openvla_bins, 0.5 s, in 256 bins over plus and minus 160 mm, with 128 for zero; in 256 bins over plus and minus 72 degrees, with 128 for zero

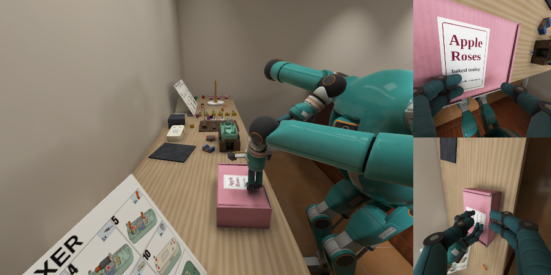R 254 6 664, -61 72 31, 79 54 29, 26, tips 0 -22 145, 12 21 147, -12 21 147. L 151 123 642, 5 61 79, 4 -80 60, 62, tips 0 39 137, 12 -41 138, -12 -38 138. Base. Camera 479, -3 -92 -40

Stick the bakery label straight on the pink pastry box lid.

128 128 128 128 128 128 54 128 128 128 128 128 128 128 128 128 130 115 157 128 128 128 127 128 128 128 128 129 128 128 128 128 128 128 128
